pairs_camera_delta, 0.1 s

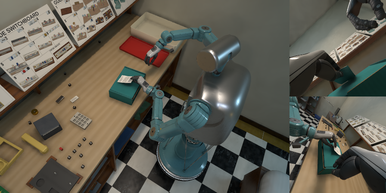R 36 -240 1471, -17 63 76, -85 30 -44, 4, tips 15 37 124, 21 56 125, 4 56 125. L -88 -121 1426, -79 -19 59, 33 67 66, 0, tips 15 -41 124, 17 -52 125, 7 -45 63. Base. Camera 2017, 8 -58 -81

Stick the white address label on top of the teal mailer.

R: position x=-43 y=+8 z=-5 rotation rx=-0.5 ry=-3.2 rz=-0.9 grip=-1 thumb thumb_x=+0 thumb_y=+0 thumb_z=+0 index index_x=+0 index_y=+0 index_z=+0 middle middle_x=+0 middle_y=+0 middle_z=+0 | L: position x=+5 y=+8 z=+8 thumb thumb_x=+1 thumb_y=-6 thumb_z=-2 index index_x=+1 index_y=+6 index_z=-2 middle middle_x=+0 middle_y=+1 middle_z=+1 | base forward=+0 left=+0 turn_left=+0.0
